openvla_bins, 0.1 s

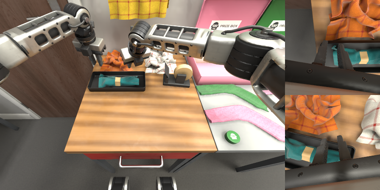R -47 -144 592, -20 21 96, 91 -33 26, 23. L -211 -152 588, 0 50 87, 97 20 -11, 23. Base. Head 0 52. Camera 1250, 0 -62 -79

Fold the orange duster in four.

126 127 133 128 128 128 53 126 129 132 128 121 117 54 128 128 128 128 128
